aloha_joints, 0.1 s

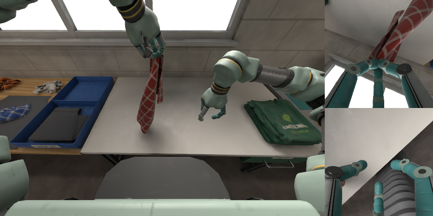R joints 93 48 -85 122 -124 116 25, 416 -209 1060, 0 0 -100, -98 -19 0, 52, tips 0 -34 147, 30 17 146, -29 17 147. L joints 123 27 -88 105 122 -90 60, 515 22 1300, 49 -28 -82, -50 68 -53, 0, tips 0 5 147, 4 -5 146, -10 -7 148. Torso joints 434. Base. Head 0 49. Camera 104 -2 1466, 66 0 -75, 0 -100 0
[2.144, 0.473, -1.543, 1.840, 2.129, -1.577, 1.039, 0.00, 0.000, 0.005, 0.147, 0.004, -0.005, 0.146, -0.010, -0.007, 0.148, 1.615, 0.832, -1.487, 2.130, -2.166, 2.025, 0.439, 0.37, 0.000, -0.034, 0.147, 0.030, 0.017, 0.146, -0.029, 0.017, 0.147, 0.434, 0.000, 0.000, 0.000, 0.000, 0.850]

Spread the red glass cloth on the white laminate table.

[2.143, 0.478, -1.542, 1.843, 2.129, -1.577, 1.039, 0.35, 0.000, -0.028, 0.120, -0.030, 0.017, 0.107, 0.031, 0.018, 0.106, 1.616, 0.829, -1.486, 2.131, -2.166, 2.026, 0.443, 0.37, 0.000, -0.034, 0.147, 0.030, 0.017, 0.146, -0.030, 0.017, 0.147, 0.434, 0.000, -0.050, 0.000, 0.001, 0.850]
